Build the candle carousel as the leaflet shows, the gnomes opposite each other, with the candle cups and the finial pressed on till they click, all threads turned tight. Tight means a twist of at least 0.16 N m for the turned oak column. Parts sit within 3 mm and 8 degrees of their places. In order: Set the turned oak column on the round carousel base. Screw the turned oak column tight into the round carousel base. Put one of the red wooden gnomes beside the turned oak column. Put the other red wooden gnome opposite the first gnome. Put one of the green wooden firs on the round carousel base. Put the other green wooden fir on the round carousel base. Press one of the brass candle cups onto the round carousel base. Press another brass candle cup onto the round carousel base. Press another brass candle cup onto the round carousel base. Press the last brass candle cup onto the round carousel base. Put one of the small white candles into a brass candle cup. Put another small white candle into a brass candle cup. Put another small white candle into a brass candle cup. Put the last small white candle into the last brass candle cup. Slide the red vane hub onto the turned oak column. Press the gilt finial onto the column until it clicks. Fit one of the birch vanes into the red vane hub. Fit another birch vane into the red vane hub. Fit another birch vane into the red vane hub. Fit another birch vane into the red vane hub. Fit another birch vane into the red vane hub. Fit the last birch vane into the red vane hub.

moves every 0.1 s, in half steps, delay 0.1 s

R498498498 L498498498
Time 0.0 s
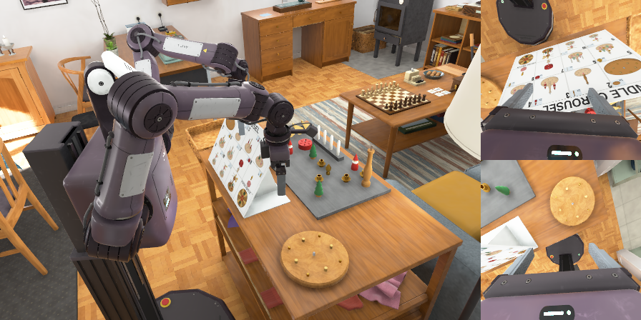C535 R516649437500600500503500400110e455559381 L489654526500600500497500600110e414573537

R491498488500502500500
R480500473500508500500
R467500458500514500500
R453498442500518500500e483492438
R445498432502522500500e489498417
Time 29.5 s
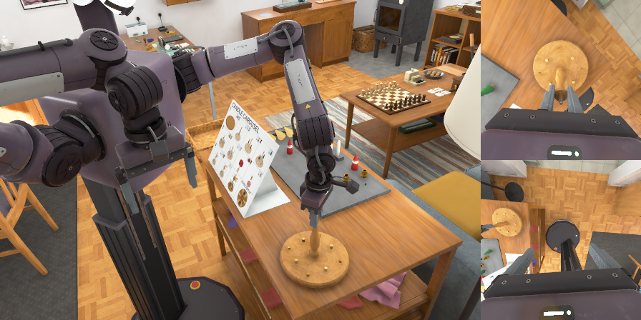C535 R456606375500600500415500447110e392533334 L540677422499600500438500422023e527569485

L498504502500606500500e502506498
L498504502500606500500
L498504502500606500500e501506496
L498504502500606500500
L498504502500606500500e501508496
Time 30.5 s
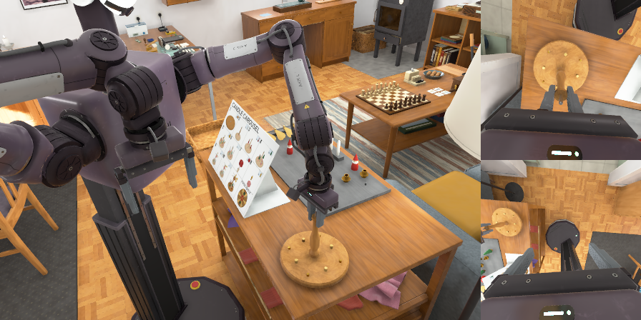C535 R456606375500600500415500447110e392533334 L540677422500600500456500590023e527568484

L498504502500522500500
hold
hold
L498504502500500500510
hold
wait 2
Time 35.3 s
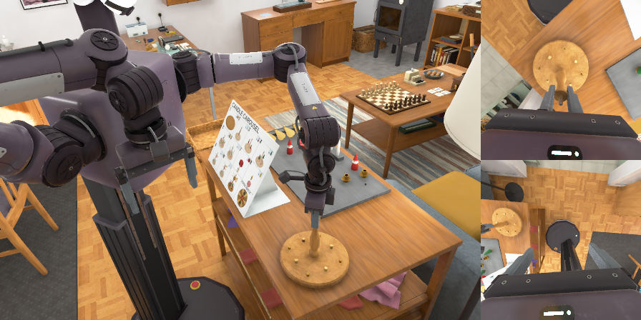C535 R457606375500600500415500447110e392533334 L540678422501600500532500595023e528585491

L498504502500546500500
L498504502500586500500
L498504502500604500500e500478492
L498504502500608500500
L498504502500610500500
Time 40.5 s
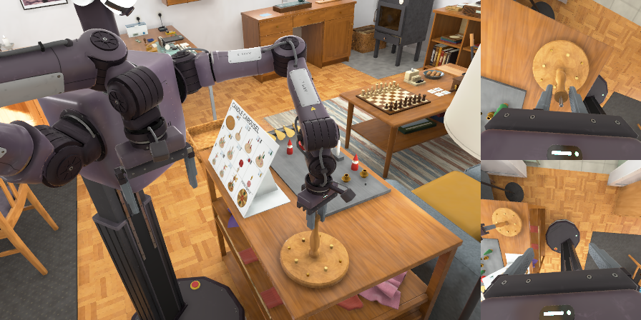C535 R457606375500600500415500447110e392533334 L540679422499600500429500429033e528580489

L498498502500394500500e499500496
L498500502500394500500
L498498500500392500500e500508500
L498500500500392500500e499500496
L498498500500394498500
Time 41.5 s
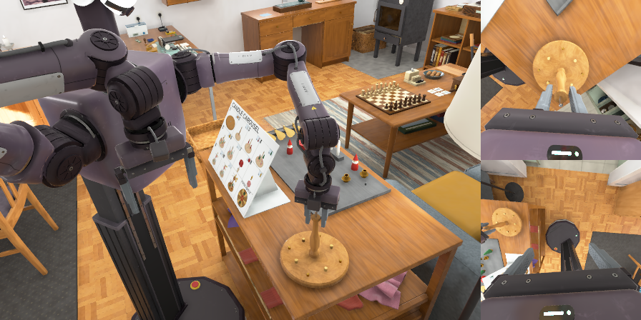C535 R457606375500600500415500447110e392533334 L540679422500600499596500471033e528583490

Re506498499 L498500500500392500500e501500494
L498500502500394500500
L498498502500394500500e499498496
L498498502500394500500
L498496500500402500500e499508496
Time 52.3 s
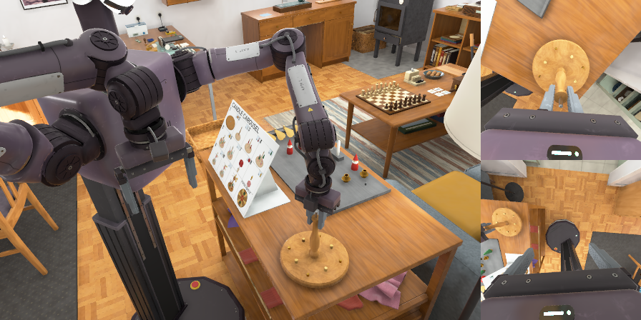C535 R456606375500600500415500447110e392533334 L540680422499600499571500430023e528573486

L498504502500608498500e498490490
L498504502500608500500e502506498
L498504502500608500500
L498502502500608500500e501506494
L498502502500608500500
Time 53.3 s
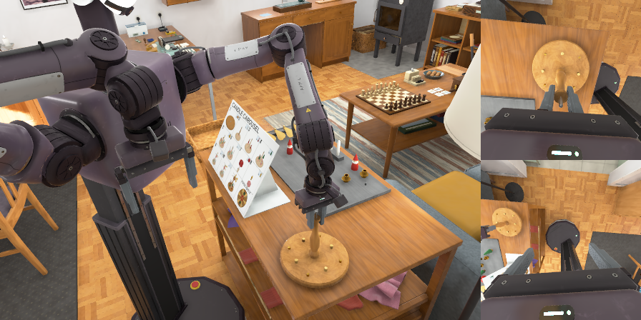C535 R457605375500600500415500447110e392533334 L540680422500600500404500472023e527570484

L498502502500608500500e501508496
L498502500500608500500
L498502500500606500500e501506494
L498502500500606500500
L498502502500608500500
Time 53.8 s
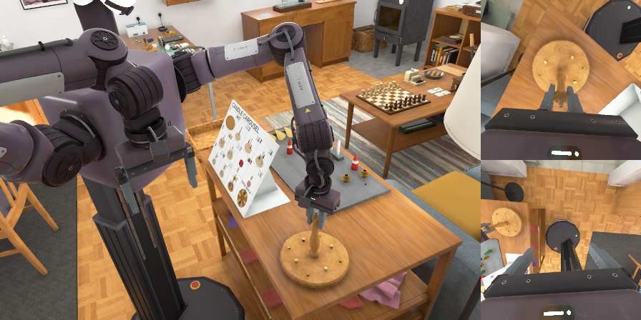C535 R457606375500600500415500447110e392533334 L540680422501600501427500568023e527570484

L498502502500600500500
L498502502500562500500
hold
hold
L498502502500500500500
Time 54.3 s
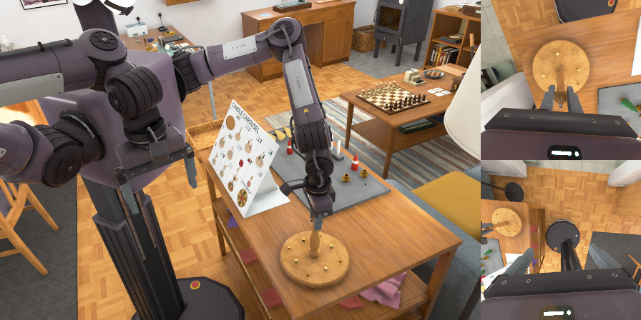C535 R456606375500600500415500447110e392533334 L540680422501600500487500599023e526566482

hold
L498502502500500500510
L498502502500500500509
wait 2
L498500500500498500500
L498498500
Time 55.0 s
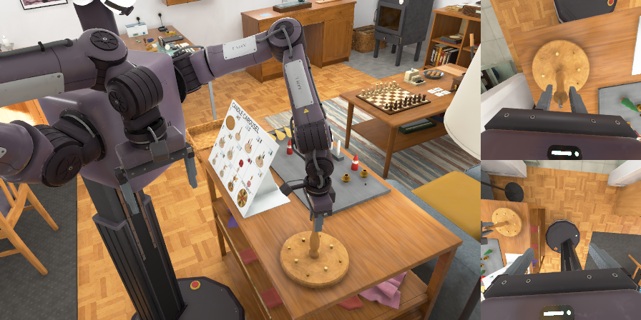C535 R457606375500600500415500447110e392533334 L540680422500600500487500599033e526566482

L496498501500492500500
L496498503500456500500
L498498502500418500500
L500500502500400500500
L500500502500398500500
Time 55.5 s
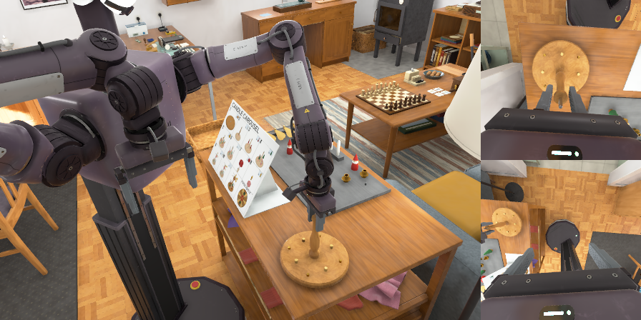C535 R456606375500600500415500447110e392533334 L540680422500600500455500589032e527569483

L498500502500398500500
L496498501500398500500
L496498501500398500500
L498498502500398500500
L498500502500398500500e501518504
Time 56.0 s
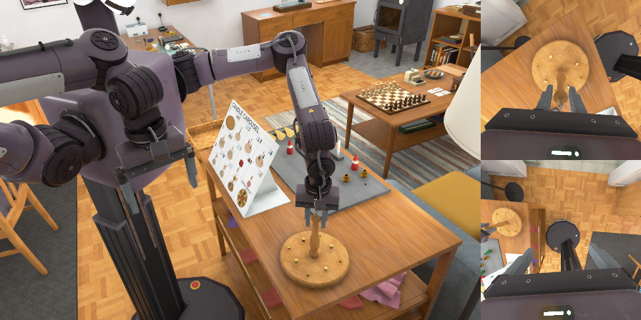C535 R457606375500600500415500447110e392533334 L540680422499600500401499511032e528577487

L498500500500398500500
L498498500502398500500
L498498500502398500500
L498500500500398498500
L498498500500398498500e502506502
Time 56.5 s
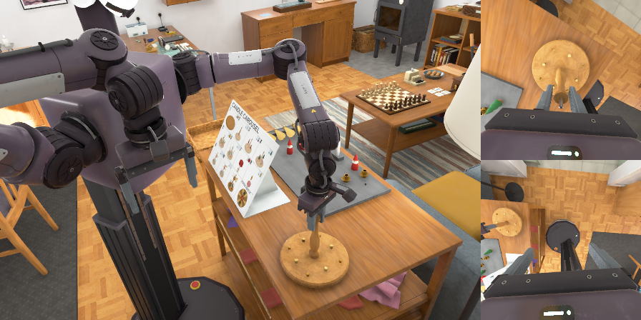C535 R457605375500600500415500447110e392534334 L540680422499600500436500423032e528582489

L498498502500398500500e502496498
L498500500500398500500
Re505500503 L498502502500400500500e500504498
L500498502500406500500
L498496500500442500500e499500496
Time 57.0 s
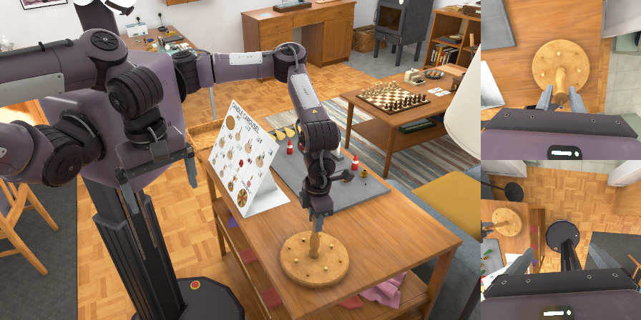C535 R457606375500600500415500447110e392533334 L540680422500600500528500404032e528584490

L496500503500480500500
L498498500
L498498500500500500468
hold
hold
hold
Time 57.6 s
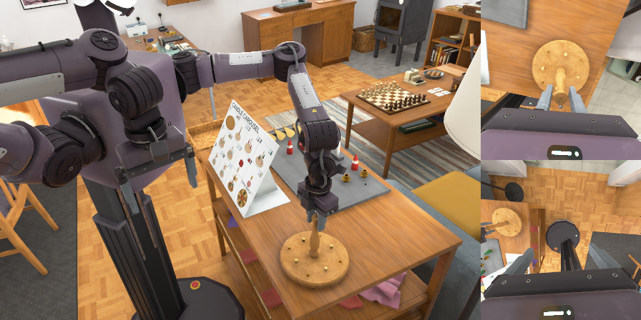C535 R457606375500600500415500447110e392533334 L540680422500600500553500415032e528584490

hold
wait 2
L498502502
L498506502500508500500
L498506502500544500500
L498506502500582500500
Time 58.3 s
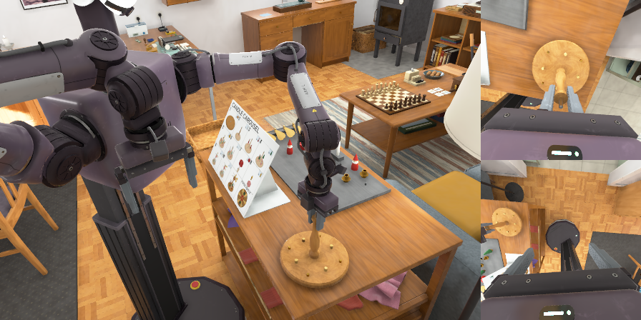C535 R456606375500600500415500447110e392533334 L540680422500600500550500414023e528584490

L498506502500600500500
L498506502500604500500e499478486
L498506502500604500500
L498506502500604500500
L498506502500602500500
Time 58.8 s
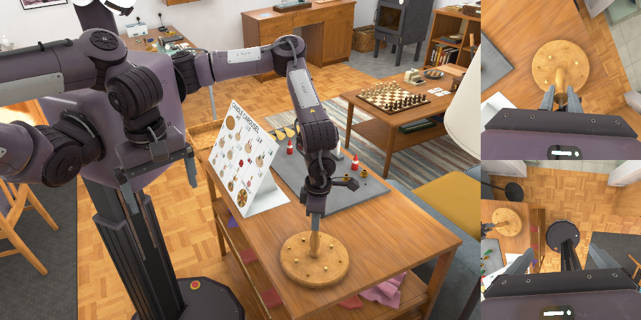C535 R456606375500600500415500447110e392533334 L540680422499600500464500407023e528578488

L498506502500602500500
L498506502500604500500e496474482
L498506502500604500500
L498504502500604500500
L498504502500604500500e499494494
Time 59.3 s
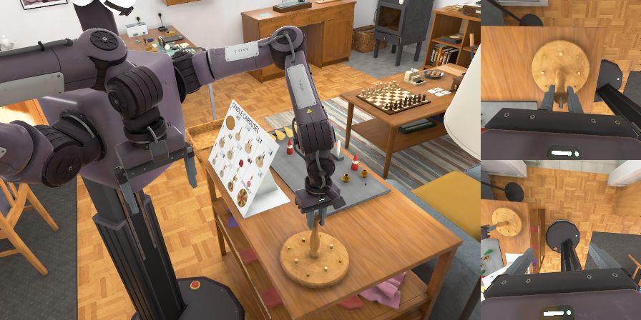C535 R456606375500600500415500447110e392533334 L540680422500600500402500478023e527572484

L498504502500602500500
L498504502500604500500e501506494
L498504502500606500500
L499504504500606500500
L500504502500606500500
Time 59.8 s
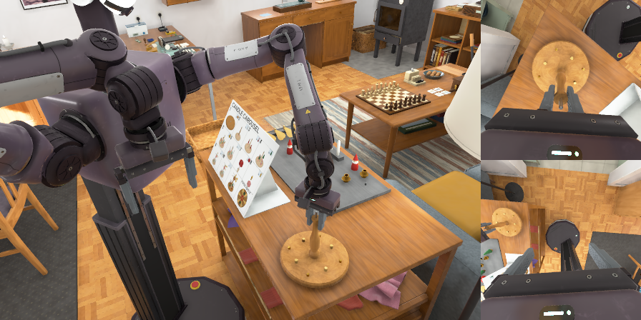C535 R456606375500600500415500447110e392533334 L540680422500600500427500569024e527570483

L500502502500598500500
L498502502500562500500
L498502502500522500500
hold
hold
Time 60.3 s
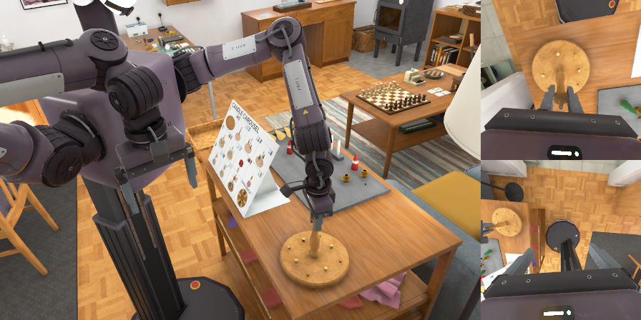C535 R457606375500600500415500447110e392533334 L540681422500600500485500599023e526566480

L498500502500502500511
hold
hold
hold
hold
hold
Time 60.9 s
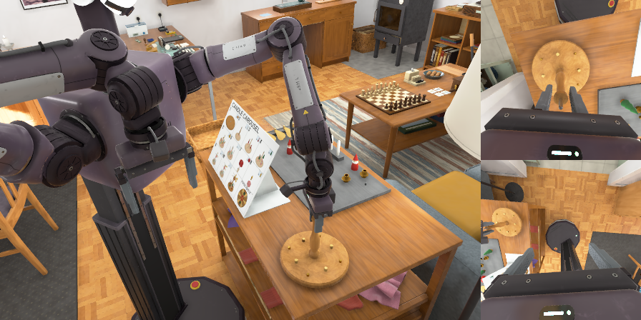C535 R457606375500600500415500447110e392533334 L540681422500600500486500599034e526566480

L498488500
L498466500
L498440502
L498418502500498500500
L502422510500490500510
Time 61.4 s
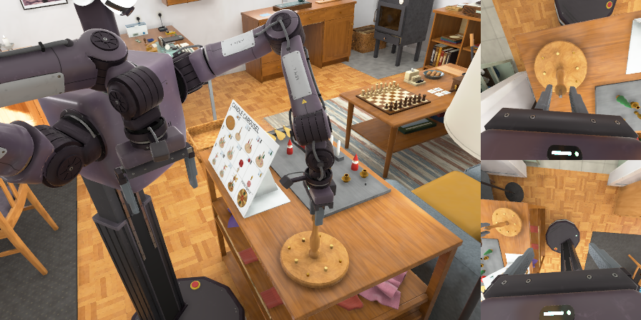C535 R457606375500600500415500447110e392533334 L540671422500600500486500599034e525561483

L510448527500476502500
L516474539499468504500
L522494548499466504500
L523506550499466504500
L521510551498464502500e505528544
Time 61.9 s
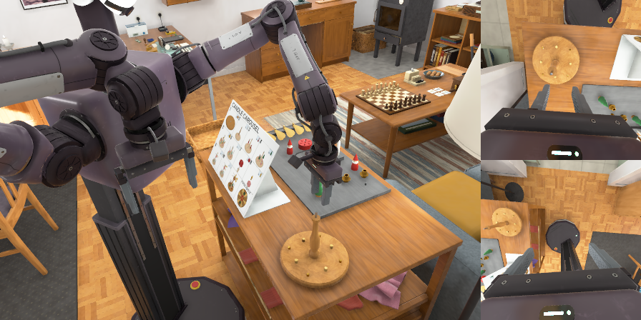C535 R457606375500600500415500447110e392533334 L544662431498600499461500592044e523557493

L521512551500464502500e504532548
L520514549498466502500e503536542
L522514548498466502500e501536543
L523516550498464502500
L522516548498464502500
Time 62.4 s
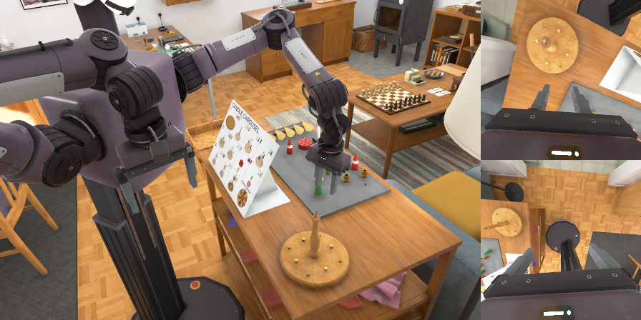C535 R457605375500600500415500447110e392533334 L551666445496600497432500573044e523565507

L520514549498466500500
L520514547498466500500e492530539
L520514549496466503500
L523514550496466501500
L524514546498464500500
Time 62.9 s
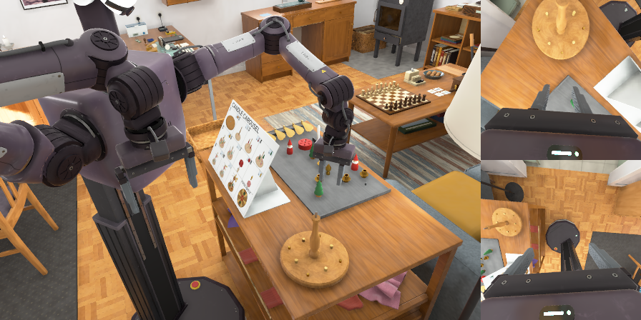C535 R457606375500600500415500447110e392533334 L557670459495600492412499547044e521572519

L522514547498464500500
L520514547496466501500
L522512548496466501500e487524527
L522512547498466500500e490524520
L522514548498464500500
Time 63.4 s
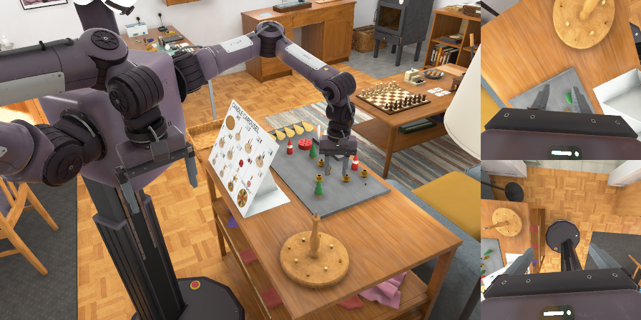C535 R457605376500600500415500447110e392533334 L565674472498599488401499514044e517577527

L524514546498464498500
L522514547498466498500
L522512547496466499500
L522512548496466499500
L522512547498466498500
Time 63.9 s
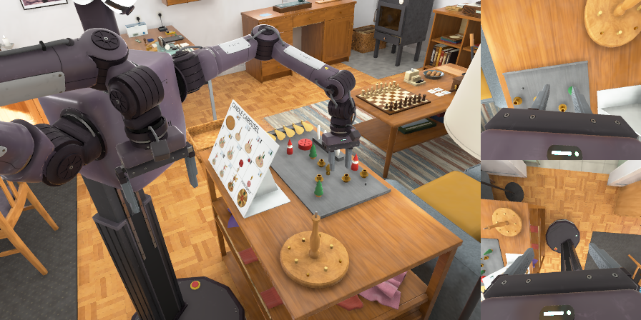C535 R457606376500600500415500447110e392533334 L572679485502599485402499480044e513581533

L522514547498464498500
L524514546498466498500
L524512548497466496500
L522512548497464496500
L522512548498464498500
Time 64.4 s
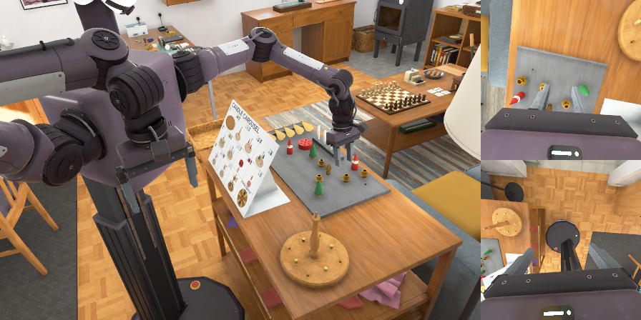C535 R457606376500600500415500447110e392533334 L579683499509598484414499448044e510584537

L522512548498466498500
L522514548499466496500
L524514548499466496500
L522512548497466496500
L522512548497466496500
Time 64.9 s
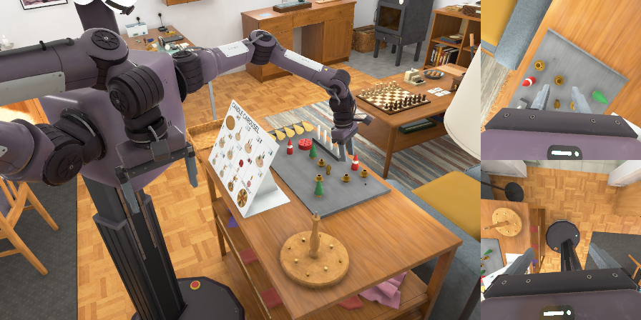C535 R457606376500600500415500447110e392533334 L586688513516598486436499423044e509586538

L523512550499464496500
L524512548499464496500
L522512547499466496500
L520510545499470496500
L516508536499476496500
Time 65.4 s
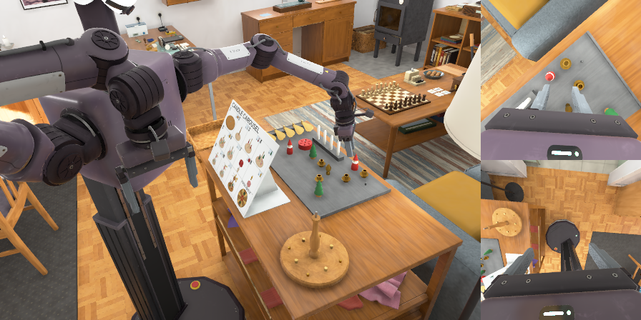C535 R457606376500600500415500447110e392533334 L593692527522597491466499406044e510589536

L510506527502482498500
L506502517502488498500
hold
hold
L498496498500500500500
hold
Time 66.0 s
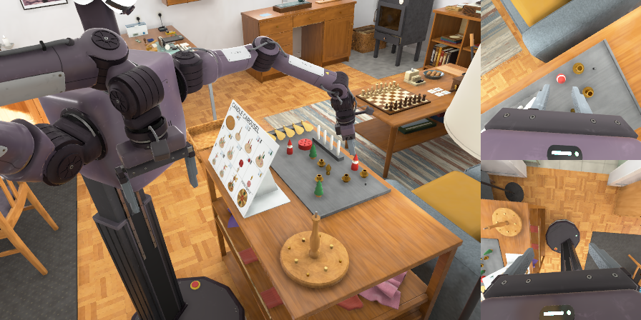C535 R457606376500600500415500447110e392533334 L596694532525597494477500403044e511591535

hold
hold
hold
L495496497
hold
hold
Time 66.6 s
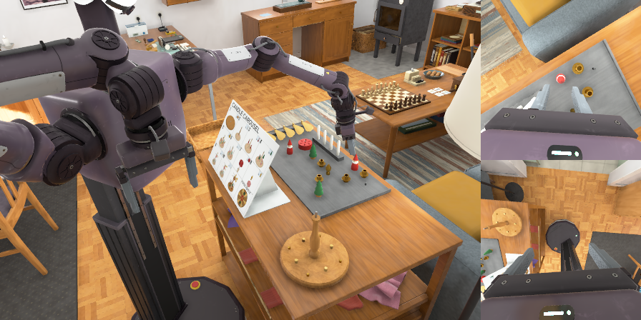C535 R457606376500600500415500447110e392533334 L596693532525597494477500403044e511591535

hold
L502516498
L505536495
L511554494
L515564495
L513562495
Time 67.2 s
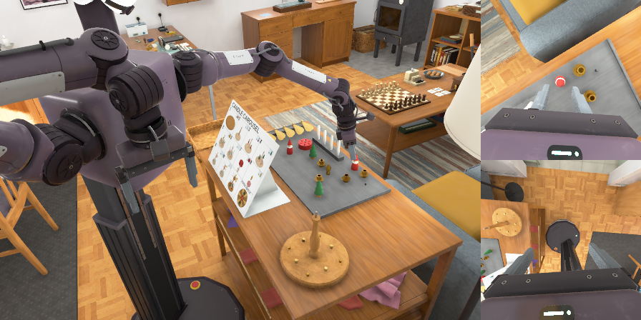C535 R457606376500600500415500447110e392533334 L598701531525597494477499403044e514596530

L510550498502500498500e516546450
L506532499
L502516498
L498508498
hold
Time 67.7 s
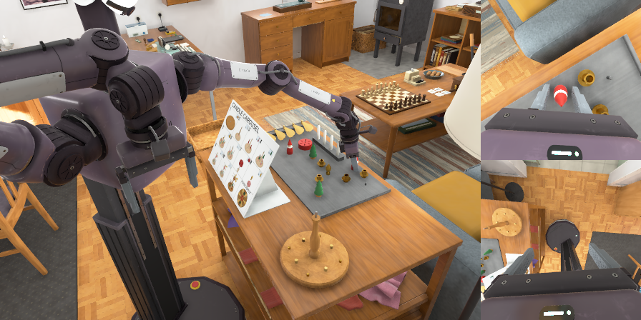C535 R457606376500600500415500447110e392533334 L601714530525597494477500403044e518607518

hold
L496496499500500500460
L496496499500500500460
L496496499500500500460
L496496499500500500460
L496496499500500500472
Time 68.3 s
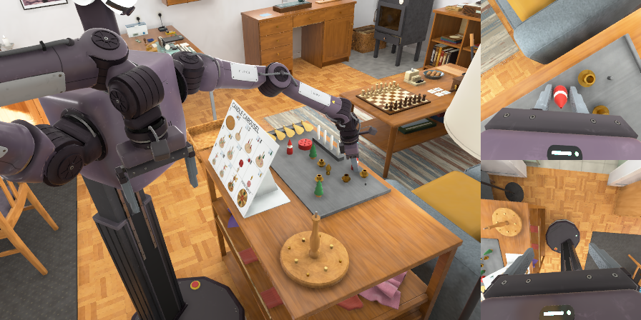C535 R457606376500600500415500447110e392533334 L601714530525597494477500403028e518607517

hold
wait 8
L494480499
L491462496
L479454478500502500500
L464454454500504500500
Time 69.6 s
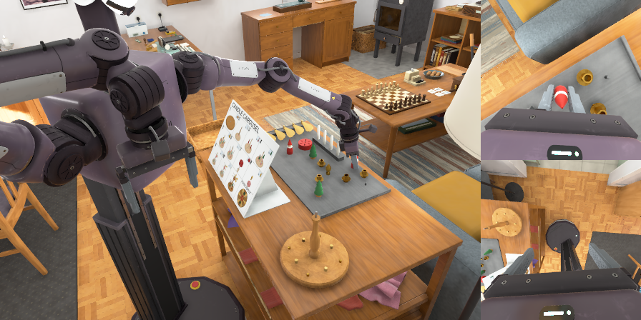C535 R457606376500600500415500447110e392533334 L601711530525597494477500403027e518603521

L447462433500506500500
L436476419500506500500
L433486412500508500500
L433490412498508500500
L435490411498506500500
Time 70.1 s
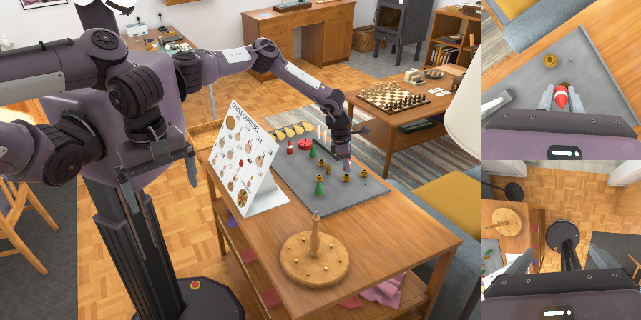C535 R457606376500600500415500447110e392533334 L586703512525597493472501404027e510592536

L435490413500506502500
L433492414500508502500
L433490412498508500500e509492492
L433490414500506500500e512496487
L435490413500506500500e516504480
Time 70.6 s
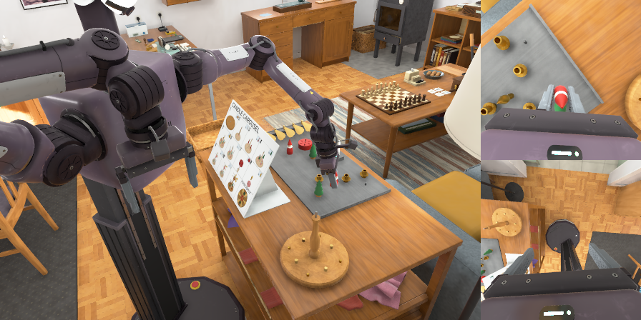C535 R457606376500600500415500447110e392533334 L568700488524597491466500406027e509590538

L431492414500506500500
L433490414500508500500
L435490413500508500500
L433492414500506500500
L433492414500506500500e535508444
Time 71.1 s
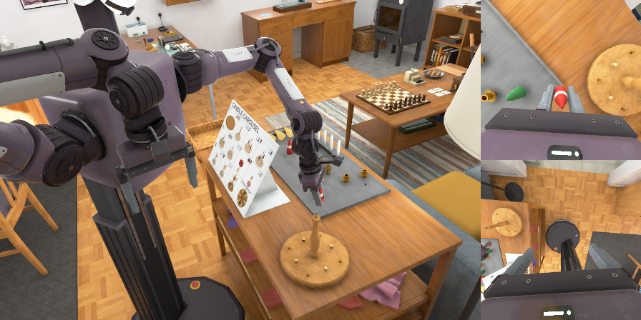C535 R457606376500600500415500447110e392533334 L551698463524597490460500409027e514592532

L435492415500508502500e536508437
L441500420500506502500e534514436
L447510431500506500500e527518435
L462520453
L476526474498502500500
